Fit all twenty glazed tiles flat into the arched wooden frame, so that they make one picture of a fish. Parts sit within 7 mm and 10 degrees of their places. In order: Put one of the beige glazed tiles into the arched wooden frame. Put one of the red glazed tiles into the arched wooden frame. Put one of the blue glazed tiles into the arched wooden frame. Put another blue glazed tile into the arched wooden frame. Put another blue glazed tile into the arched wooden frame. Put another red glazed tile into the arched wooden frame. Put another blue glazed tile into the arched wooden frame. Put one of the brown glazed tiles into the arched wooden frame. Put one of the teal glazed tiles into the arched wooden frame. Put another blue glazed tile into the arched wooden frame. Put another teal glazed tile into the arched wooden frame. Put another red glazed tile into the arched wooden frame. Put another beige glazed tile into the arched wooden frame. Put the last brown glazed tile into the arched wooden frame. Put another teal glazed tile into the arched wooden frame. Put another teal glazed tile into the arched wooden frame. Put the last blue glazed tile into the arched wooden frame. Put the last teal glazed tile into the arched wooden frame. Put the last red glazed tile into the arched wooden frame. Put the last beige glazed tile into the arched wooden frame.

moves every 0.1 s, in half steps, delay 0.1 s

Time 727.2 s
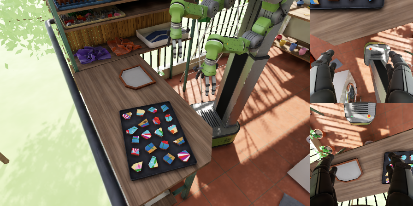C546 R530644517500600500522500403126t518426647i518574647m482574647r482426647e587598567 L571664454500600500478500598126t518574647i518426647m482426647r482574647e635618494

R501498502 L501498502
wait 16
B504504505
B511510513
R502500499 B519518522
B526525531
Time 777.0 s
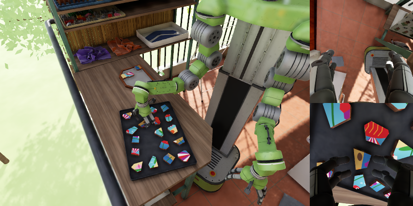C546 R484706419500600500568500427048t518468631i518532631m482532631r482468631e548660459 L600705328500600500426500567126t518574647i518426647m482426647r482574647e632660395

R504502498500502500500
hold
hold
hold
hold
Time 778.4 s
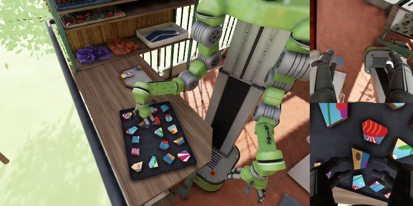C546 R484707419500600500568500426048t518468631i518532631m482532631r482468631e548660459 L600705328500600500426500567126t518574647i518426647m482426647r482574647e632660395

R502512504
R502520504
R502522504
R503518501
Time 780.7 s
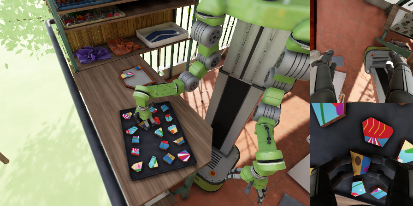C546 R484712419500600500568500426039t518473631i518528631m482520631r482475630e548662459 L600705328500600500426500567126t518574647i518426647m482426647r482574647e632660395

R498472510500502500500
R495470521500508500500
R486472547500518500500
R476476577500530500500
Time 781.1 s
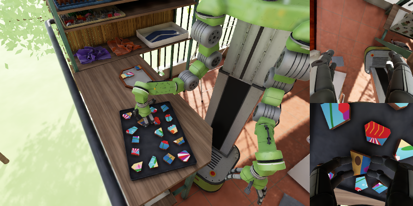C546 R482706424500600500563500422039t518473631i518528631m482520631r482474631e548660460 L600705328500600500426500567126t518574647i518426647m482426647r482574647e632660395

R467484607499542498500
R463492626500550500500
R461498636500554500500
R465500639502556499500
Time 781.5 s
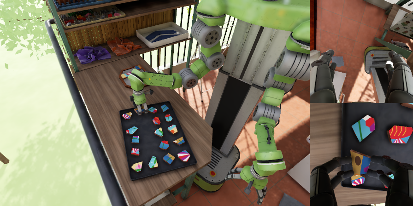C546 R476704444500600499539499408039t518473631i518528631m482520631r482474631e548660464 L600705328500600500426500567126t518574647i518426647m482426647r482574647e632660395

R470500639502556499500
R475500641503554501500
R480500642503554501500e478494527
R485498642503556501500e473492531
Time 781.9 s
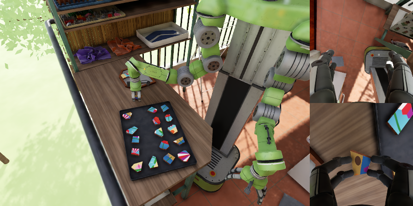C546 R469704476500600499497499400039t518473631i518528631m482520631r482474631e543660470 L600705328500600500426500567126t518574647i518426647m482426647r482574647e632660395

R491498641503556501500e469494536
R496500643502554499500e469496540
R501500643502554499500
R504498644503554501500
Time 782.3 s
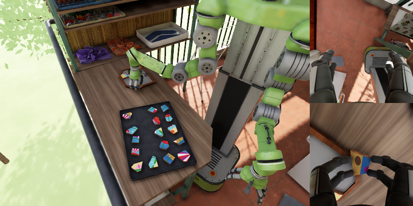C546 R467705501501600498463499407039t518473631i518528631m482520631r482474631e539659476 L600705328500600500426500567126t518574647i518426647m482426647r482574647e632660395

R509498641503554501500
R511498640503554501500
R513500632502552499500
R514502621502546499500
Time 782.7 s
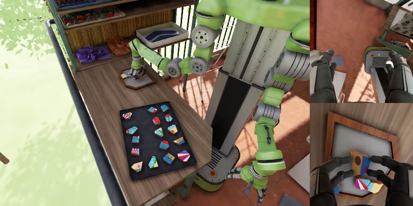C546 R468705533500600499428499430039t518473631i518528631m482520631r482474631e530656490 L600705328500600500426500567126t518574647i518426647m482426647r482574647e632660395

R513504601503540501500
R510506582503532501500
R507508557503522501500
R504506538503516501500t501510495r500514494
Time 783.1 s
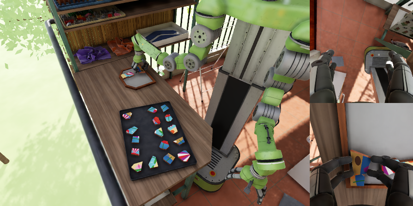C546 R470706550500600499414500449039t518473631i518528631m482520631r482474631e527654500 L600705328500600500426500567126t518574647i518426647m482426647r482574647e632660395

R504506521
R503502510
R504502503500502500500
hold
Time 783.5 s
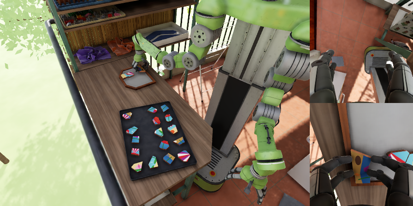C546 R471708553500600499412500453039t519473631i518528631m482520631r482474631e527654502 L600705328500600500426500567126t518574647i518426647m482426647r482574647e632660395

hold
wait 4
R501496497
hold
hold
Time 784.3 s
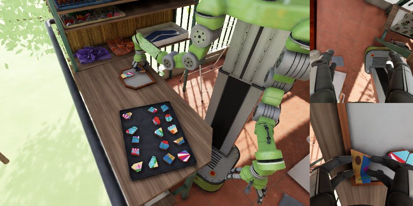C546 R470707553500600499412500453039t519473631i518528631m482520631r482474631e527654502 L600705328500600500426500567126t518574647i518426647m482426647r482574647e632660395

hold
R504498498500498500500
R504498498500496500500
R504500498500494500500
R504504498
R504508498
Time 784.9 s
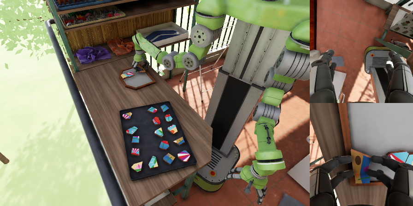C546 R471708553500600499413500450039t519473631i518528631m482520631r482474631e527654501 L600705328500600500426500567126t518574647i518426647m482426647r482574647e632660395

R502508499
R500508500
R501510502
R504510503
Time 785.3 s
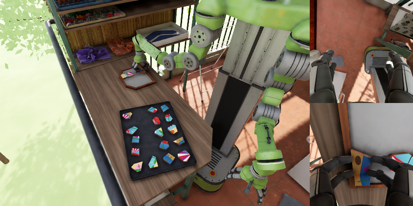C546 R471710553500600499413500450039t519473631i518528631m482520631r482474631e527655501 L600705328500600500426500567126t518574647i518426647m482426647r482574647e632660395

R504504503
hold
hold
Rt500505498i500492497m500493496r500507497
R502496499501500502500t500501500i500499500m500499500r500501500
